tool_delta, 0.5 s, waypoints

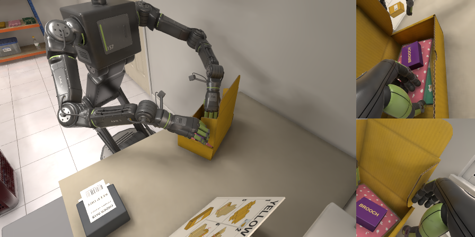R 75 538 493, 43 89 13, 89 -39 -23, 48, tips 15 14 125, 21 74 125, 4 79 125, -12 80 121, -28 82 109. L 139 617 677, -5 100 1, 5 -1 100, 27, tips 15 -27 124, 21 -70 127, 4 -67 126, -13 -68 122, -28 -70 109. Base. Camera 1460, 0 67 74, 100 0 0

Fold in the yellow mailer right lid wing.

R522542525484490495503t500500500i501505501m500500500r500500500l500500500 L501504515496501500504t500500500i500502500m499489505l500500500 B500500500
